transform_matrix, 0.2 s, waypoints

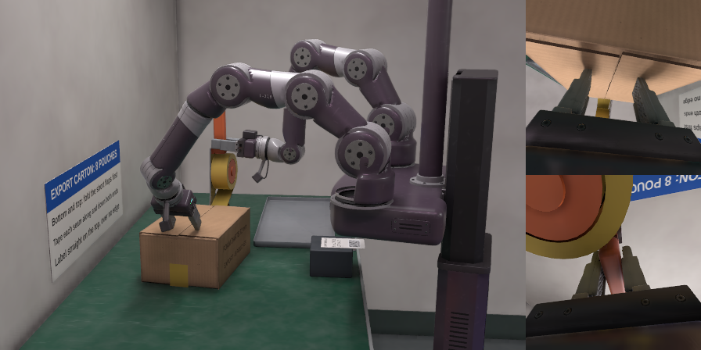R 569 -238 302, 99 8 6, -8 100 1, 26. L 533 66 153, 5 -67 -74, 100 7 0, 58. Base. Camera -183 1514 658, 32 -92 -23, -94 -33 0
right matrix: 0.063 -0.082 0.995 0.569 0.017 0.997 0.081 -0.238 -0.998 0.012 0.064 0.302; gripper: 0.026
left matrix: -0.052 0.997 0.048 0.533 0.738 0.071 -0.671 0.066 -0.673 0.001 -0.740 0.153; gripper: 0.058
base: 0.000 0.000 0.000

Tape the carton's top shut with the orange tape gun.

right matrix: 0.060 -0.082 0.995 0.568 0.027 0.996 0.081 -0.232 -0.998 0.022 0.062 0.283; gripper: 0.000
left matrix: -0.054 0.997 0.049 0.531 0.743 0.073 -0.665 0.065 -0.667 0.000 -0.745 0.145; gripper: 0.060
base: 0.000 0.000 -0.001
